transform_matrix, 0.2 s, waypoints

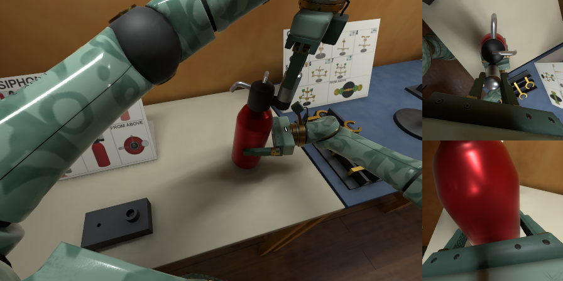R 503 -1 980, -15 97 -21, 99 15 -1, 94. L 500 -62 1190, 0 1 -100, 96 -29 0, 33. Base. Camera 132 18 1397, 62 15 -77, 24 -97 0
right matrix: -0.026 0.989 -0.146 0.503 0.205 0.148 0.967 -0.001 0.978 -0.005 -0.207 0.980; gripper: 0.094
left matrix: 0.294 0.956 0.001 0.500 0.956 -0.294 0.005 -0.062 0.005 -0.001 -1.000 1.190; gripper: 0.033
base: 0.000 0.000 0.000

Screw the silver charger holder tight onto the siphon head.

right matrix: -0.027 0.988 -0.151 0.504 0.209 0.153 0.966 0.000 0.977 -0.006 -0.211 0.981; gripper: 0.081
left matrix: 0.417 0.909 -0.008 0.500 0.909 -0.417 0.004 -0.062 0.000 -0.009 -1.000 1.189; gripper: 0.019
